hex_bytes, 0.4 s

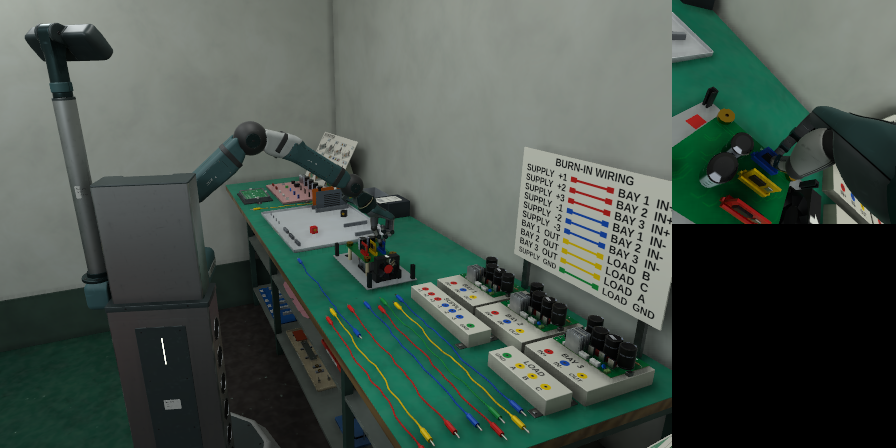R 142 621 1601, 1 100 -3, 93 0 36, 0, tips 15 39 123, 17 52 125, 6 44 68. Base. Camera 1527, -1 33 94, 100 3 0

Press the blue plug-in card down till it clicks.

80C7E482D800800800FFF8007EC80C7FB8238098008007F4800800800
